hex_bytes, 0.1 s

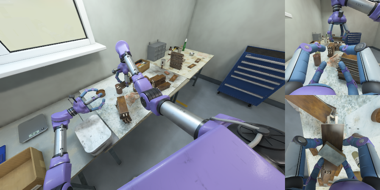R -130 481 677, 1 100 1, -10 -1 99, 86, tips 0 -54 178, 52 2 178, 2 52 178, -52 -2 178. L -329 503 523, 69 -7 72, 49 -69 -54, 69, tips 0 45 179, 44 0 178, 0 -44 179, -45 0 179. Head -26 44. Camera 734, 0 69 73, 100 0 0

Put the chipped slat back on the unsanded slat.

7057E78AC80280E7C0A248008008008008008008008008008008008007F480B7D6800800800A56800800800800800800800800800800800800800800
